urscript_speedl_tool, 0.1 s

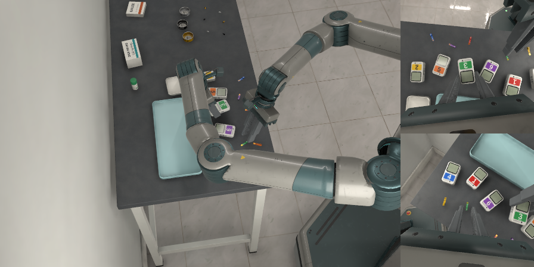R 99 1386 867, -26 95 -16, -53 0 85, 24. L -21 1376 979, 27 96 12, 39 0 -92, 44. Camera 1428, -4 84 54, 100 5 0

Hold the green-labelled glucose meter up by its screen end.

speedl(in_tool([0.000, 0.000, 0.000, 0.00, 0.00, 0.00]), a=5) # right
rq_move(207) # right
speedl(in_tool([-0.110, 0.135, -0.109, -0.07, -0.02, 0.17]), a=5) # left
rq_move(187) # left
